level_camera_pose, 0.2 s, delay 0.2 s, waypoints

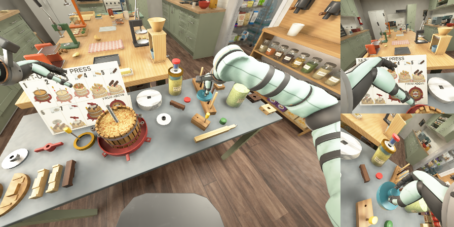R 159 331 398, 0 100 -1, 7 1 100, 10, tips 13 23 104, 14 54 105, 5 37 53. L -354 221 336, 49 76 41, 64 0 -76, 81, tips 13 10 103, 18 -89 104, 3 -89 105. Base. Head 0 42. Camera 540, 0 77 63, 100 0 0
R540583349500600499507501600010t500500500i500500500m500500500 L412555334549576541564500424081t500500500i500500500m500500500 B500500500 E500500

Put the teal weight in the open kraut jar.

R561578360500600500510500599000t501516495i501484494 L412555334549577541565500424081 E499500
